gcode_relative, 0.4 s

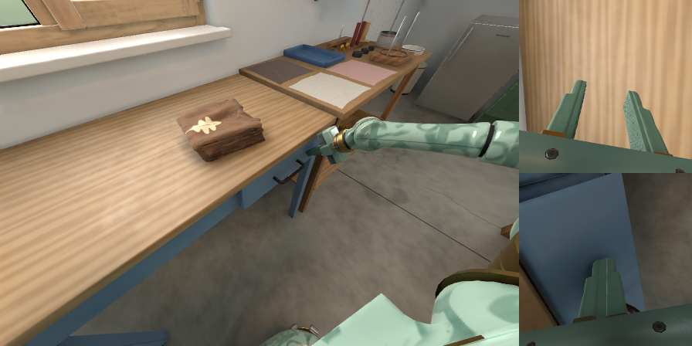R 605 -411 697, 63 26 -73, -71 -20 -68, 0. L 533 283 983, 55 -20 -81, -82 0 -57, 40. Base. Head -26 49. Camera 256 -34 1128, 59 -29 -75, -43 -90 0

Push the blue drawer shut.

T1 G91 G1 X-4.7 Y-1.7 Z1.0 A0.0 B0.0 C0.0 S0.4
M100 (base) -0.1 0.0 -0.1
